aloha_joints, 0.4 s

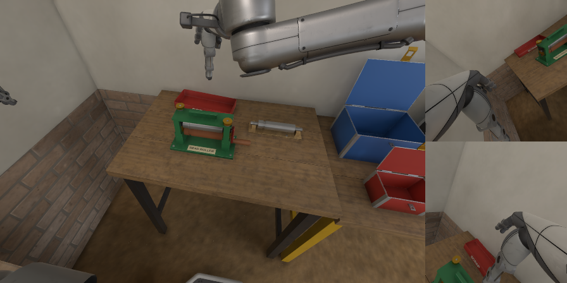R joints 107 41 -86 118 46 -63 102, 622 121 358, 27 26 -93, 89 29 34, 104, tips 9 -10 133, 26 112 135, 6 113 135, -11 43 72. L joints -26 73 63 131 89 -93 21, 365 567 304, 0 0 -100, -100 0 0, 104, tips 9 10 133, 25 -112 135, 6 -113 135, -11 -113 131. Torso joints 675. Base. Head 9 47. Camera 132 16 572, 66 11 -74, 16 -99 0
[-0.453, 1.274, 1.094, 2.286, 1.556, -1.618, 0.366, 1.00, 0.009, 0.010, 0.133, 0.025, -0.112, 0.135, 0.006, -0.113, 0.135, -0.011, -0.113, 0.131, 1.867, 0.721, -1.507, 2.053, 0.804, -1.103, 1.779, 1.00, 0.009, -0.010, 0.133, 0.026, 0.112, 0.135, 0.006, 0.113, 0.135, -0.011, 0.043, 0.072, 0.675, 0.000, 0.000, 0.000, 0.164, 0.828]

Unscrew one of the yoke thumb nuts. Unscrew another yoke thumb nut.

[-0.453, 1.274, 1.094, 2.285, 1.556, -1.618, 0.366, 1.00, 0.009, 0.010, 0.133, 0.025, -0.112, 0.135, 0.006, -0.113, 0.135, -0.011, -0.113, 0.131, 1.873, 0.713, -1.507, 2.111, 1.180, -1.507, 2.172, 1.00, 0.009, -0.010, 0.133, 0.026, 0.112, 0.135, 0.007, 0.113, 0.135, -0.011, 0.043, 0.072, 0.674, 0.000, 0.000, 0.000, 0.164, 0.828]
